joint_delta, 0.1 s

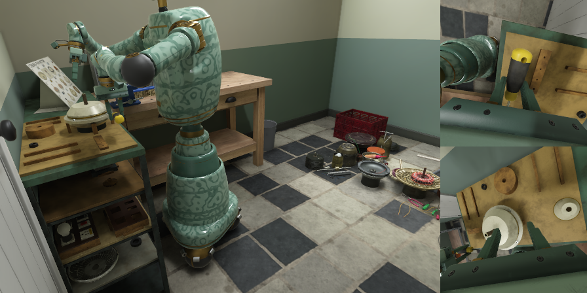R joints 69 48 -46 123 114 -116 -78, 470 -175 1039, 29 29 -91, 5 -96 -29, 56. L joints 83 42 -85 129 115 -115 35, 365 147 925, 1 2 -100, 100 2 1, 31. Torso joints 310. Base. Camera 487 1223 1237, -42 -80 -42, -87 49 -5

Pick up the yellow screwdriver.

R578423444421553506640500 L540471498485523462460490
